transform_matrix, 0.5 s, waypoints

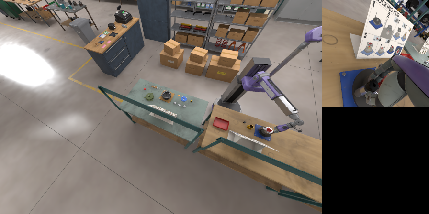R 763 156 145, 1 1 -100, 43 -90 -1, 31, tips 15 25 122, 24 70 123, 7 71 123, -8 31 78, -18 32 70. Base. Camera 1362 -1116 1626, -45 -16 -88, -17 98 -9
matrix: 0.902 0.432 0.006 0.763 0.432 -0.902 0.015 0.156 0.011 -0.011 -1.000 0.145; gripper: 0.031; thumb: 0.015 0.025 0.122; index: 0.024 0.070 0.123; middle: 0.007 0.071 0.123; ring: -0.008 0.031 0.078; little: -0.018 0.032 0.070
base: 0.000 0.000 0.000

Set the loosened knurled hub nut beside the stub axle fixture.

matrix: 0.998 -0.057 -0.002 0.763 -0.057 -0.998 -0.002 0.156 -0.002 0.002 -1.000 0.145; gripper: 0.008; thumb: 0.015 0.033 0.120; index: 0.023 0.061 0.122; middle: 0.007 0.063 0.121; little: -0.018 0.033 0.071
